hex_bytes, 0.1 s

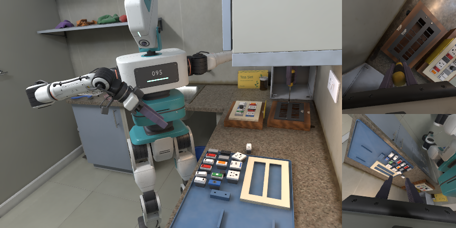R -76 382 827, 64 75 18, -27 0 96, 46. L 679 487 1439, 1 100 -1, -91 1 -41, 29. Base. Camera 666, -4 39 92, 99 11 0

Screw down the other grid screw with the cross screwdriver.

800800800800800800A4E7FD801811804803952FFB800800800
